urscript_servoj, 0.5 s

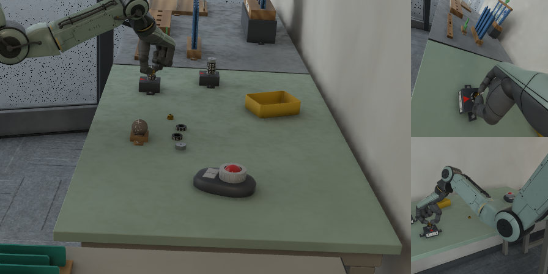R joints 5 25 88 22 -84 -35, 704 35 799, -1 0 -100, 84 55 -1, 0, tips 22 41 128, 25 67 130, 8 54 76, -14 51 67. Torso joints 564. Camera 83 -1817 1416, 37 85 -38, 93 -37 6
servoj([0.0907, 0.4404, 1.5430, 0.3849, -1.4648, -0.6057])
rq_move(254)
set_thumb([0.022, 0.041, 0.128])
set_index([0.025, 0.067, 0.130])
set_middle([0.008, 0.054, 0.076])
set_ring([-0.014, 0.051, 0.067])
set_torso([0.564])

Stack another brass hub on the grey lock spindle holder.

servoj([0.0899, 0.4372, 1.5317, 0.3845, -1.4519, -0.6104])
rq_move(255)
set_thumb([0.023, 0.046, 0.126])
set_index([0.026, 0.062, 0.128])
set_ring([-0.013, 0.050, 0.068])
